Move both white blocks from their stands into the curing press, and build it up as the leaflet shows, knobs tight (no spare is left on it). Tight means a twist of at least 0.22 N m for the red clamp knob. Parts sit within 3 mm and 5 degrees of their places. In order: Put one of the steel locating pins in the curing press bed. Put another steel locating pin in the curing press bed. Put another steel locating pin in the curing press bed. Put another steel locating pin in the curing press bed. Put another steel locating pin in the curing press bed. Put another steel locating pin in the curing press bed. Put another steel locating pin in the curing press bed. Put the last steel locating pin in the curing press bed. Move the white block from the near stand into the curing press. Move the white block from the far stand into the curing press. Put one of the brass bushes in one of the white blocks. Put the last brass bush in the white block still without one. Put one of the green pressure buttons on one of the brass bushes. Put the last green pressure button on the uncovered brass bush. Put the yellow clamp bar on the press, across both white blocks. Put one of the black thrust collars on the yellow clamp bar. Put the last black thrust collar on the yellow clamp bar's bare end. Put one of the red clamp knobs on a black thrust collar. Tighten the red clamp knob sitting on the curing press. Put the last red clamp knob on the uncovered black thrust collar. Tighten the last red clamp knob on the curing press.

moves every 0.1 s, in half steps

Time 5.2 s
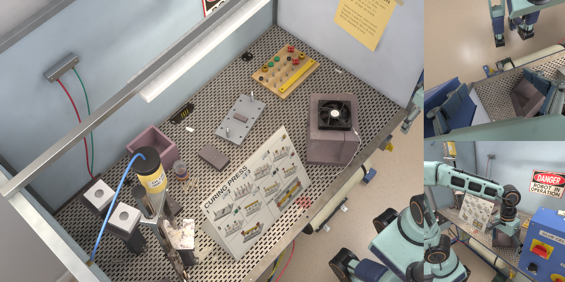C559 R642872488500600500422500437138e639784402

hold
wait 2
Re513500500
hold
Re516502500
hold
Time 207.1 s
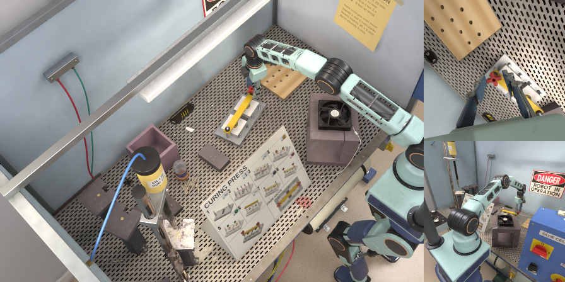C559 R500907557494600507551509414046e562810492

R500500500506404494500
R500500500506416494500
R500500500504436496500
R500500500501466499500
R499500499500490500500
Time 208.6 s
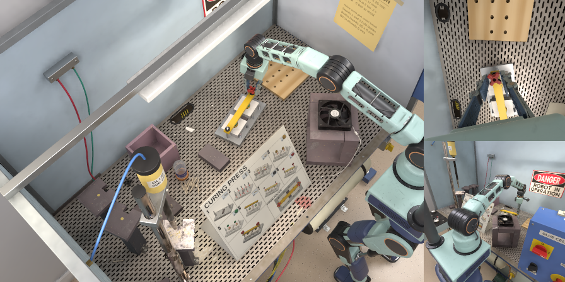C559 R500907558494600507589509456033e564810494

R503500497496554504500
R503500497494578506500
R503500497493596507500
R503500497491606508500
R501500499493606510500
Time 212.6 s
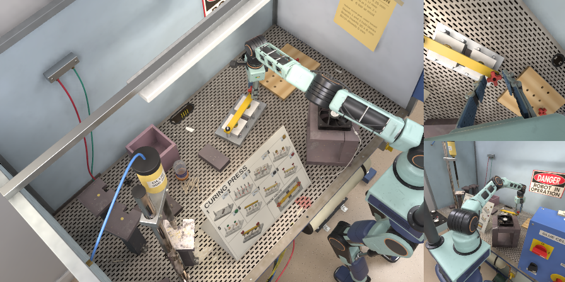C559 R500907558493600507470492595046e554816483

R500500500507390493500e503498506
R499498499507392493500
R500500500507392493500
R500498503507392493500
R499500501507392493500
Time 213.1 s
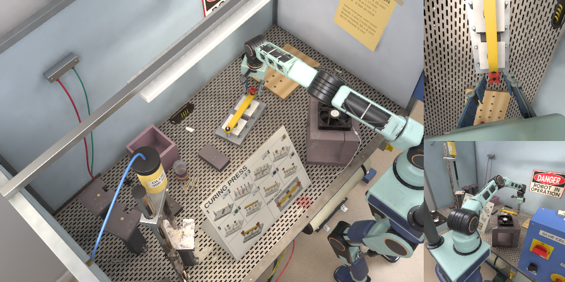C559 R500907558494600507403492523046e556815485

R499500499507390493500
R500500500507390493500
R500498500507390493500
R500500500507392493500
R500500500507392493500
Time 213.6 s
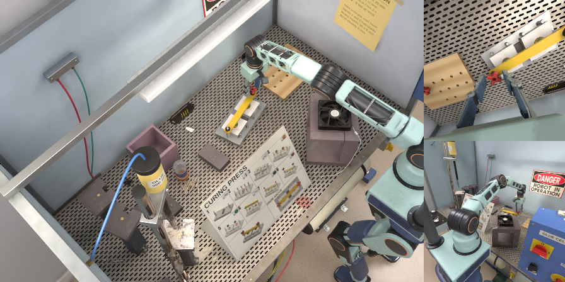C559 R500908558494600507431501427046e559812488

R500500500507392493500e507496507
R500498500507390493500
R500500500507392493500
R499498501507392493500
R501500501507390493500
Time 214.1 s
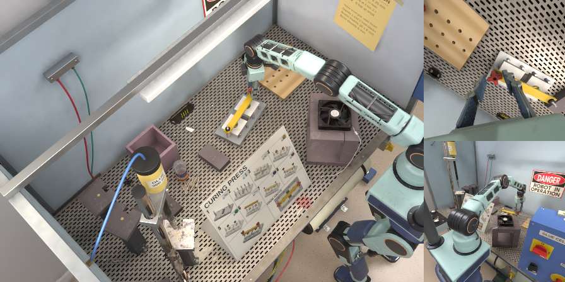C559 R500907558494600507528508404046e561811491

R500500500507390493500
R500500500507392493500
R499500499507392493500
R500500500507392493500e507498507
R500500500507394493500
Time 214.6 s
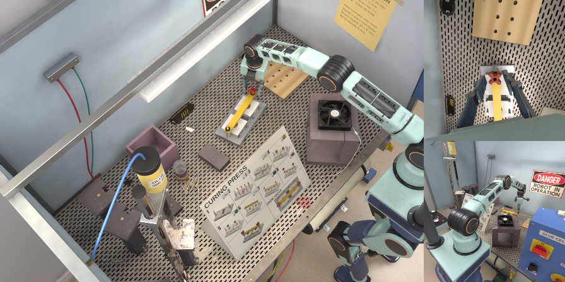C559 R500907558494600507597508475046e564810495

R500500500506410494500
R501500501504430496500
R500500500503460497500
hold
R500500500
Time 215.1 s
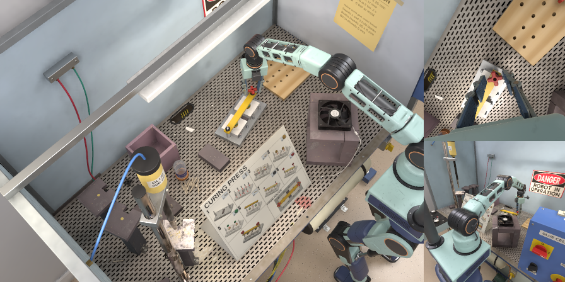C559 R500907558494600507598504519046e566810496

hold
R500500500500500500460
R500500500500500500460
R500500500500500500460
R497500500499500501462
hold
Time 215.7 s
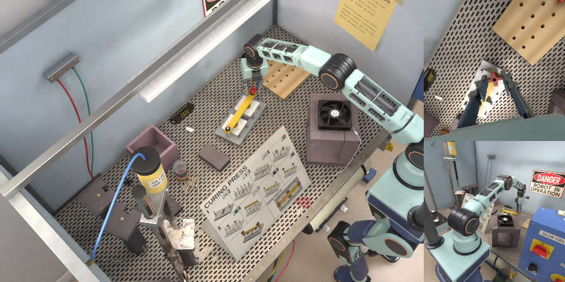C559 R500907558494600507598504519037e566810496

hold
R497500500500506503500
R497500500500528503500
R497500500496556504500
R497500500494582508500
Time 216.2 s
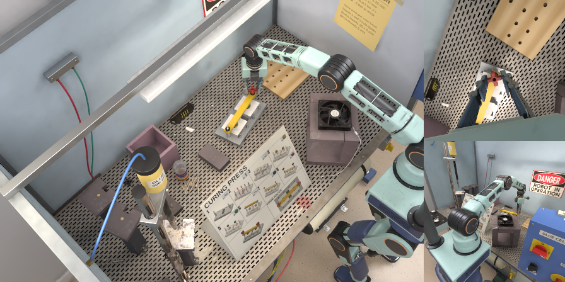C559 R500907558496600507600505497036e565811496

R497500500493600510500
R497500500493606513500
R497500500496610513500
R497500500496610513500
R496500501494608511500e489496480
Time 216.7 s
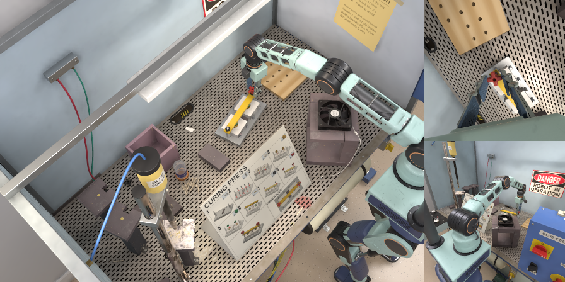C559 R501907558495600506551508414037e562812493

R496500501496610510500
R496500501496610507500
R496500501494610508500
R496500501493610510500
R496500501493608510500
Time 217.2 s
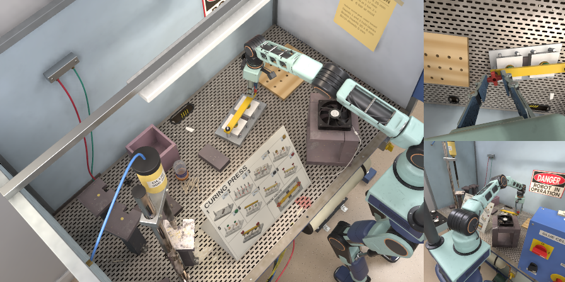C559 R501907557494600507461504408037e559812489

R497500503493610510500
R497502503491610508500
R497502503491610511500
R497502503493610513500
R497502503493608513500
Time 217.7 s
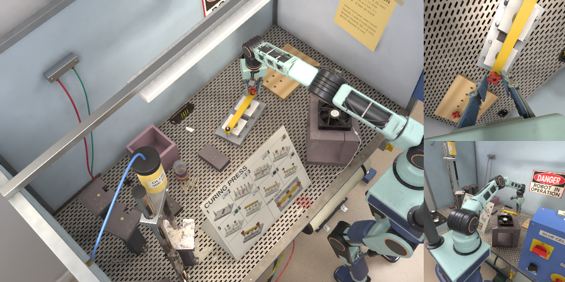C559 R500907557497600508400497497036e556815486

R497502503491610514500e494504491
R499502504493610516500
R500502503496610513500
R500502503496608510500
R500502503496610510500
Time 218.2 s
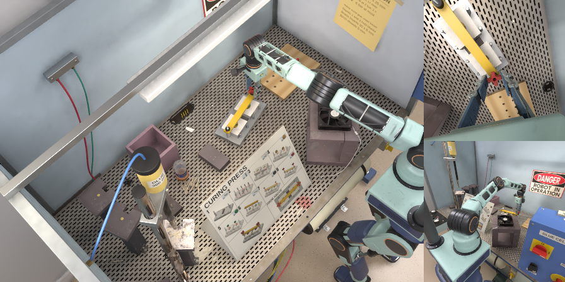C559 R500907557495600506447492585037e555818485

R500502503496610510500
R500502503496610507500
R500502500496606507500
R500502500494592506500e492512489
R500502500494568506500
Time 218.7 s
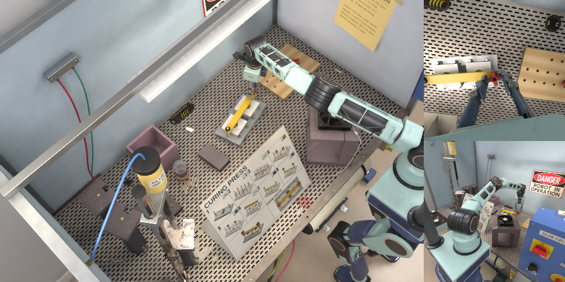C559 R500907558494600507542496591037e553819481

R500502500497540503500
hold
hold
hold
R500502500497500500515
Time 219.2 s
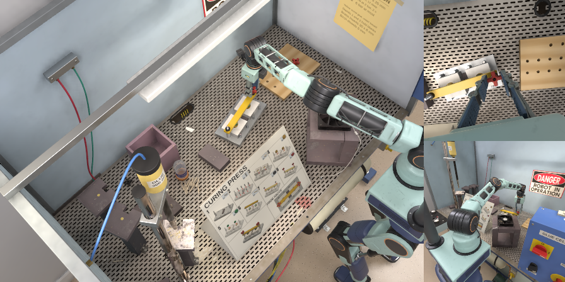C559 R500907558494600508557497582036e552819481

R500502500497500500509
hold
hold
R500500500500484500500
R500500500501458499500
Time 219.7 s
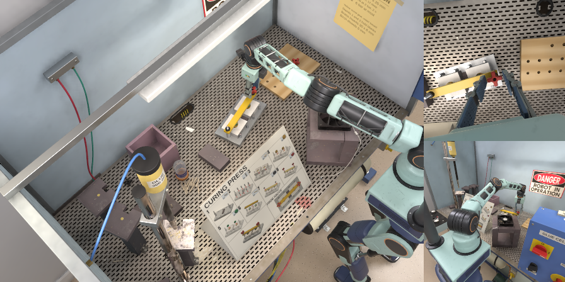C559 R500908558494600507553497585046e553820482

R500500500504430496500
R500500500506408494500
R500498500507396493500
R501498501507392493500
R500500500507392493500
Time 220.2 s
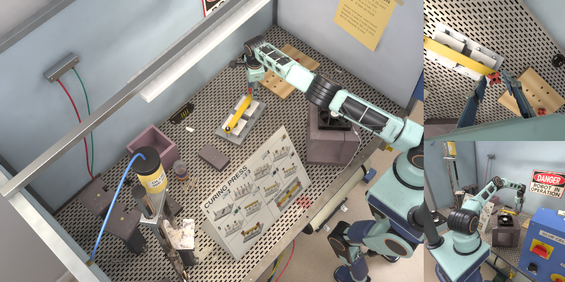C559 R500908558494600507470492595046e554817484

R499500501507392493500e504494504
R500500500506392494500
R500500500506392494500
R501498501507390493500
R500498500507390493500
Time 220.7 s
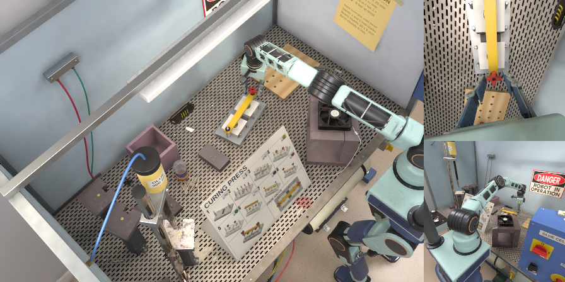C559 R500908558494600507403492522046e556815486

R500500500507392493500
R500500500507392493500e506496506
R500500500507390493500
R500500500507392493500
R500500500507392493500
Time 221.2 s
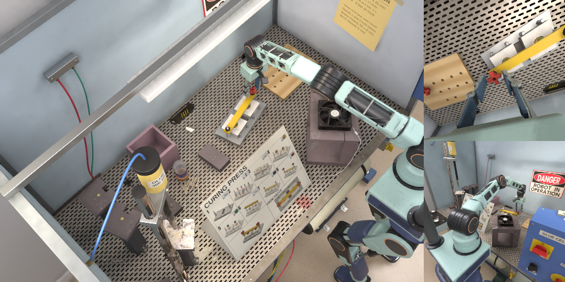C559 R500908558494600507431501428046e559813488

R500500500507390493500
R500498500507390493500
R500498500507392493500
R500500500507390493500
R500502500507392493500e506498509
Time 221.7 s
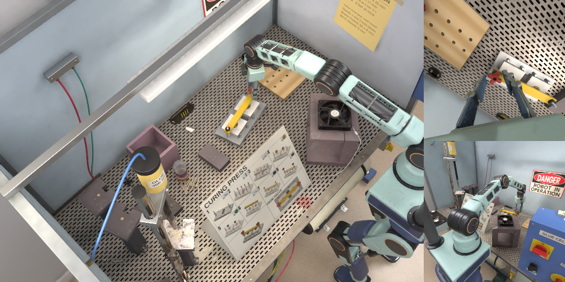C559 R500908558494600507528508404046e562811492

R500500500507392493500
R500500500507392493500
R500500500507390493500
R500500500507392493500
R500498500506404494500
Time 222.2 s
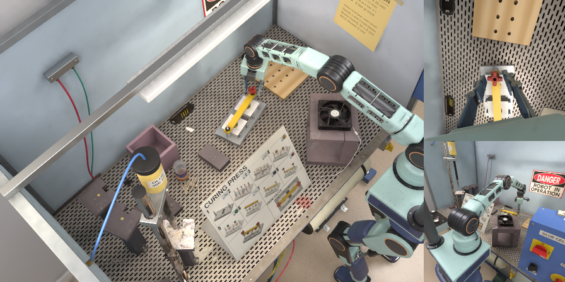C559 R500908557494600507597507476046e564810495

R501498501506420494500
R500500500504446496500
R499500499501476499500
hold
hold
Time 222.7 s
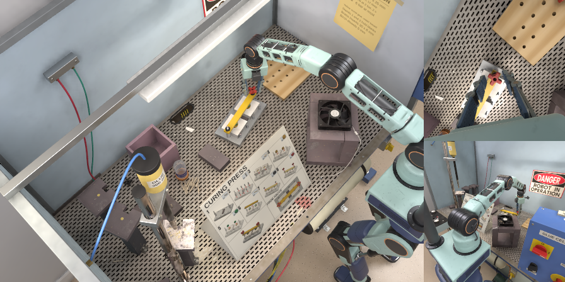C559 R500908558494600507598505518046e566810497

hold
R500500500500500500460
R500500500500500500460
R500500500500500500460
R500500500500500500464
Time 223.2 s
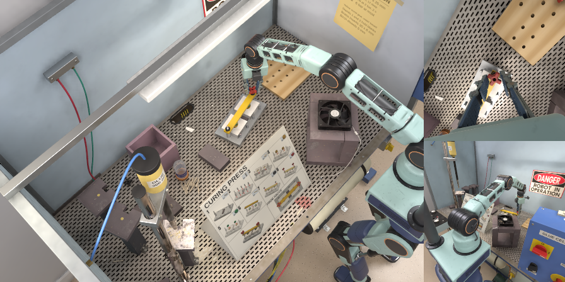C559 R500908558494600507598505518033e566810497

hold
hold
R499500499499514501500
R499500499497542503500
R499500499494570506500
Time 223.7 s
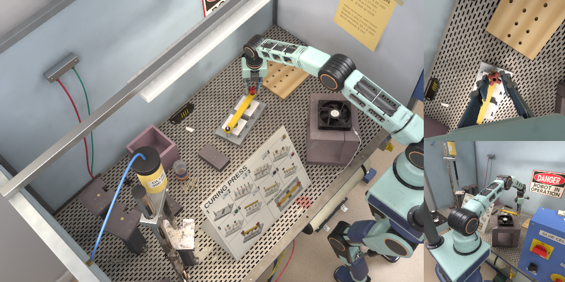C559 R500908558495600508600505496033e565810496

R497500500493592510500e490500487
R497502500491604511500
R497502500493610513500
R497502500493608513500
R497502500493610513500
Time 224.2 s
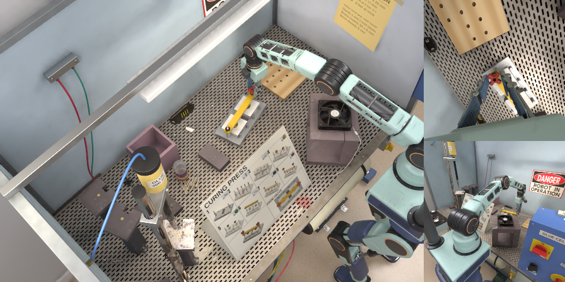C559 R501908558495600506551508415033e562812493

R496502501494610511500
R496502501496610510500
R496502501496608510500
R496502501494608511500
R496502501493610510500e489504486
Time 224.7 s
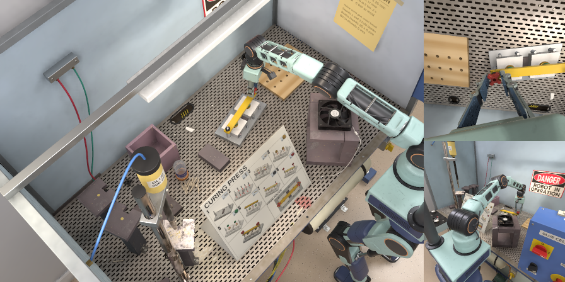C559 R501908557495600507461504408033e560812489

R497502503493608510500
R496502504493610510500
R496500504493610510500
R496500504491608511500
R499500504491610511500
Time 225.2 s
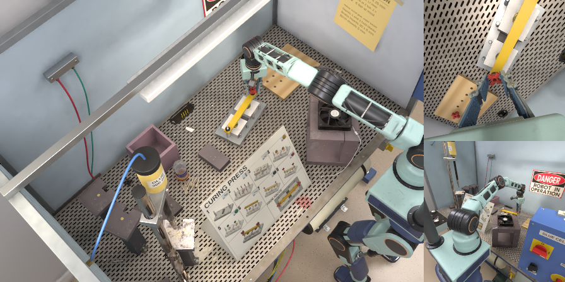C559 R500908557496600508401498486032e556815486

R499502504493610513500
R499502504494608514500
R499502504494610514500e493500487
R500502503494610511500
R500502503496610510500
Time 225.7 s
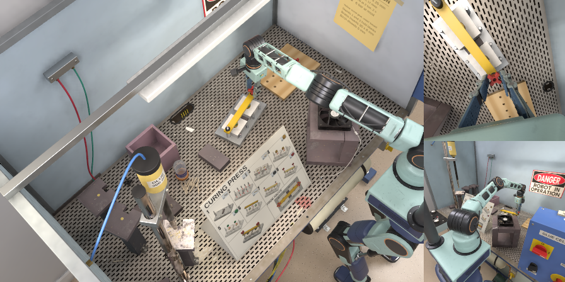C559 R500908557495600507447492585033e555818484

R500502503496608510500
R501502501494608511500
R501502501493610510500
R501502501494600508500
R501502501496582504500e493510490
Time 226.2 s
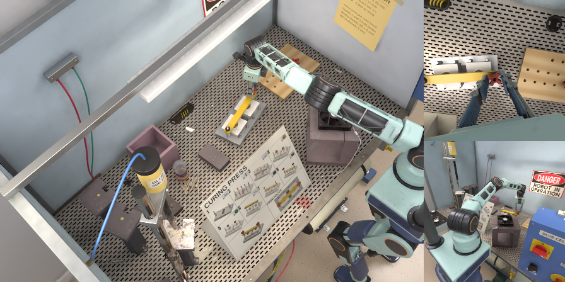C559 R500908558494600507534496594032e553818482

R503502500496554504500
R503502500497526503500
hold
hold
R501502499497498500514
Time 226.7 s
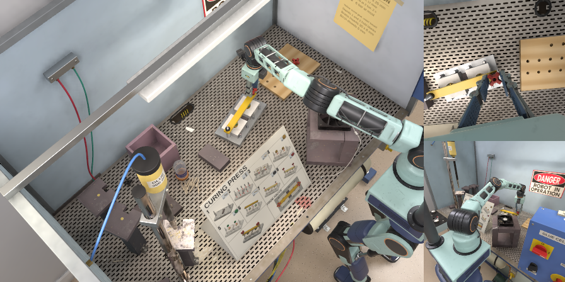C559 R500908558494599508557497582032e552819481

hold
R500500500
hold
R499500501500496500500
R500500500501472499500
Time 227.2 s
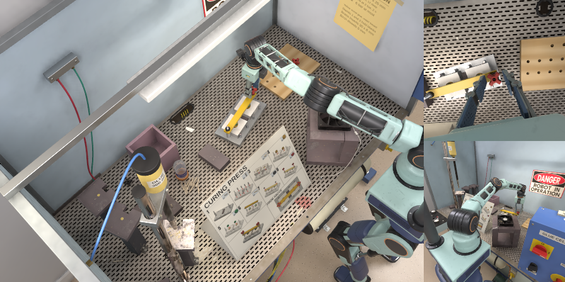C559 R500908558494600507553498585046e553820482

R500500500503444497500
R500500500506418494500
R500500500507400493500
R500498500507392493500
R500498500507390493500e504494504
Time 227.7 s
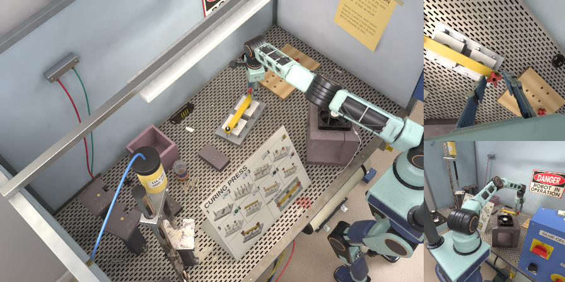C559 R500908558494600507480492598046e554817483

R500500500507392493500
R500502500507392493500
R500500500507390493500
R500498500507392493500
R499498499507392493500
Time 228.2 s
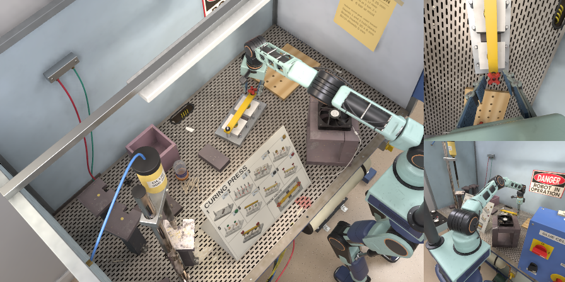C559 R500908558494600507403492522046e556815485

R500500500506392492500
R500500503507390493500e504498510
R499500501506392494500
R500500497507392493500
R501498501507390493500
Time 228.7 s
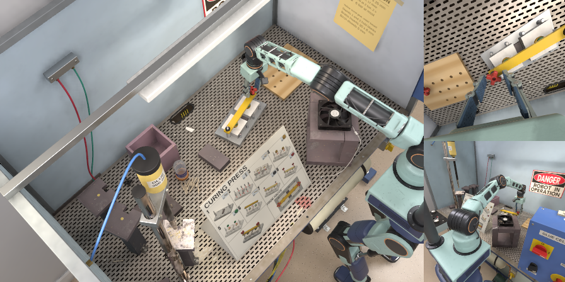C559 R500908558494600507431501427046e558813488

R500500500507390493500
R500500500507392493500
R500500500507392493500
R500498500507390493500
R500500500507390493500
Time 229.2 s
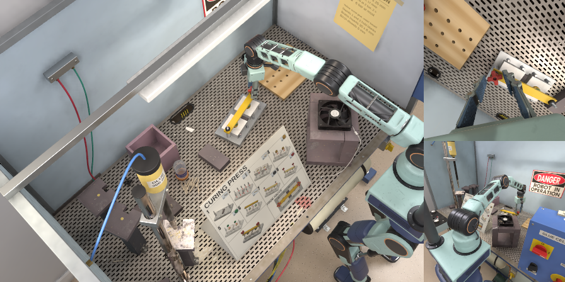C559 R500908558494600507528508404046e561811491

R500500500507392493500e507498507
R500500500507392493500
R499500499507392493500
R500500500507392493500
R501500501507396493500
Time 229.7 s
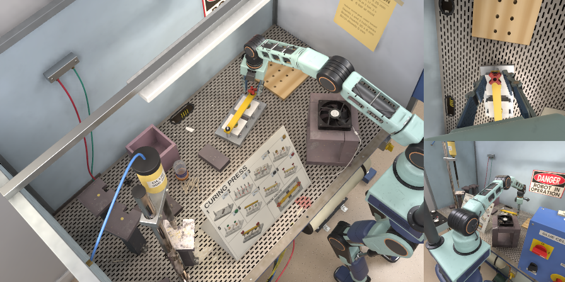C559 R500908558494600507597507476046e564811495

R500500500506408494500
R500500500504432496500
R500500500503462497500
hold
R500500500500498500500
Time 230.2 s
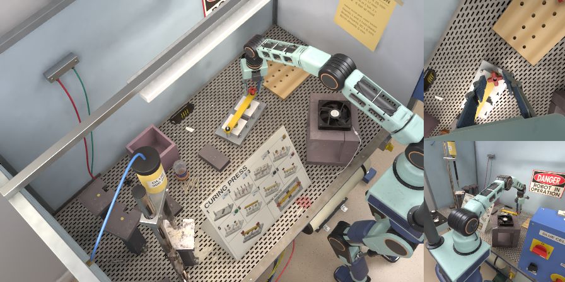C559 R500908558494600507598504519046e566811496

hold
hold
R500500500500502500460
R500500500500500500460
R500500500500500500460
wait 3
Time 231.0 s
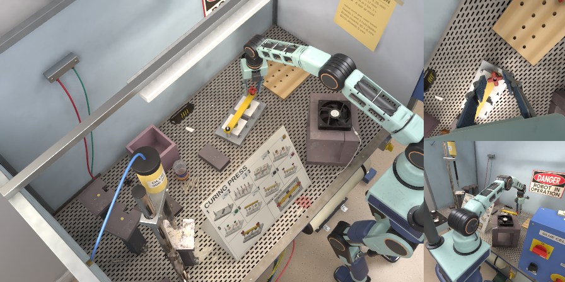C559 R500908558494600507598505518046e566811496

hold
R500500500499500501461
hold
hold
R497500500500504503500
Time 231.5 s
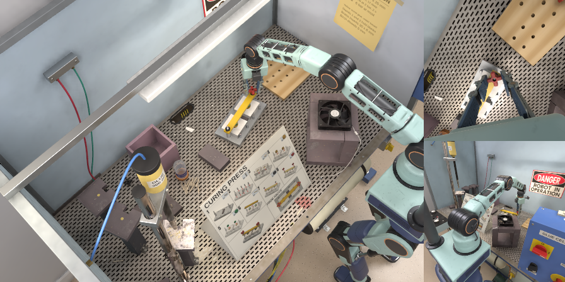C559 R500908558494600507598504518036e566811497

R497500500499528504500
R497500500497556506500
R497500500494580508500
R497500500493600510500
R497500500493608513500e490494484
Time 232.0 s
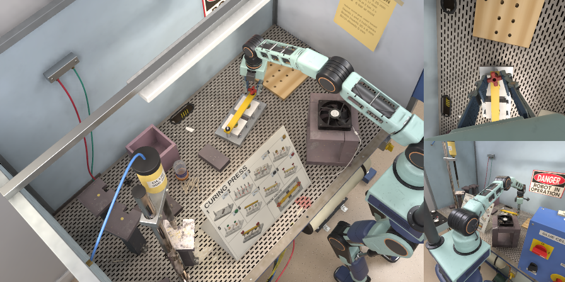C559 R500908558497600507592506460037e563812495

R497500500494608514500
R497500500496608513500
R496500501496608510500
R496500501496608510500
R496500501494610508500
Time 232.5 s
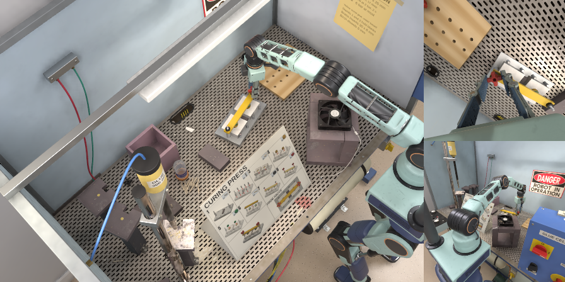C559 R501908557495600506512507401037e561812491

R496500501494610508500
R496500501494610508500
R496500501493610510500
R497500503493608510500
R497502503493610510500e490510490
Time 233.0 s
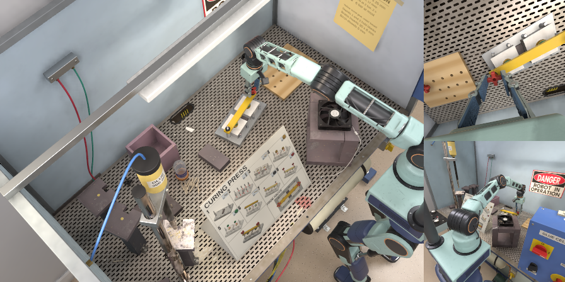C559 R501908557495600508427502432036e558813487

R497502503491608511500
R497502503490610513500
R497502503491608514500
R497502503494608514500
R499502504494610514500
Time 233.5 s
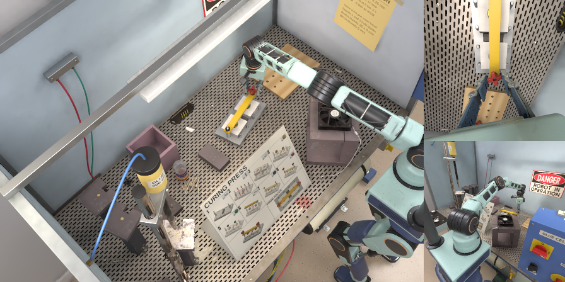C559 R500908557496600507408494538037e556817486

R499502504494610511500e493504487
R500502503496608510500
R500502503496610510500
R500502503496610510500
R500502503494610508500
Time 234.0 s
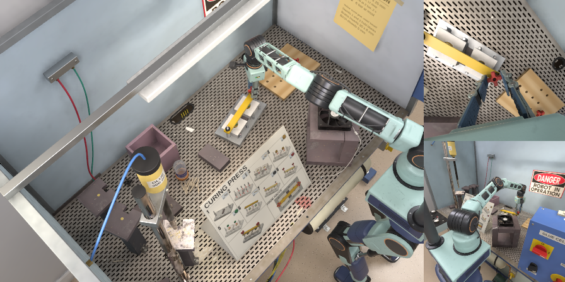C559 R500908557494600506476493597037e554818483

R501502501494606506500
R500502500494592506500
R500502500496570504500e493510493
R500502500497540503500
hold
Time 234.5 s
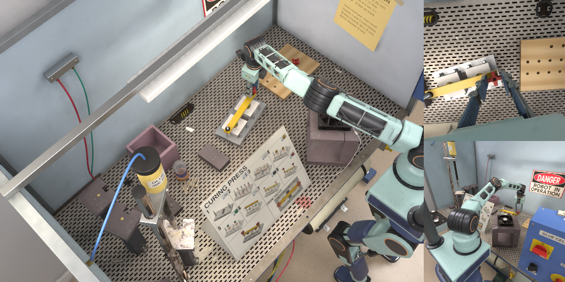C559 R500908558494600508556496583036e552820481

hold
hold
R500502500496500501514
R500502500496500501509
R500502500499500501500
